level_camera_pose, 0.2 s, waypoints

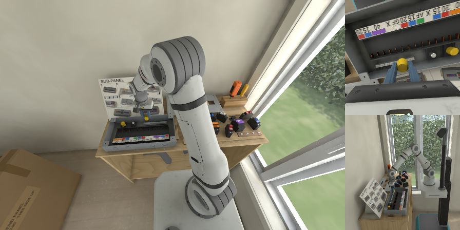R -168 564 478, 1 100 -1, -100 1 6, 27. Base. Head -5 49. Camera 694, 0 76 66, 100 0 0
R458641369501600499400501506027 B500500500 E500500

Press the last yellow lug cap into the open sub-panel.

R443643372501600499400501506015
